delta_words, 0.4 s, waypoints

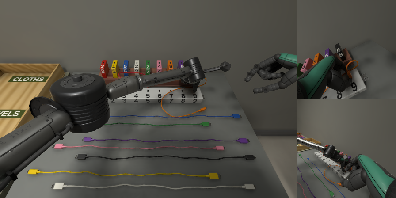R 304 284 299, -57 82 3, -34 -27 90, 14, tips 15 27 124, 15 67 125, 6 44 74, -10 40 66, -21 39 59. L 207 463 464, 26 97 2, 0 2 -100, 11, tips 15 -29 124, 16 -65 125, 7 -45 63, -10 -43 56, -22 -42 51. Base. Head 0 44. Camera 520, 0 76 65, 100 0 0

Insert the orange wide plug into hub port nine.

R right 0 open 1t500500500i500500500m500500499r500500499l500500500 L right 4 up 26 near 1 tipnear 2 ccw 2 tipleft 7 open 1t500501500i500500500m500501509r500504507l501502507 B500500500
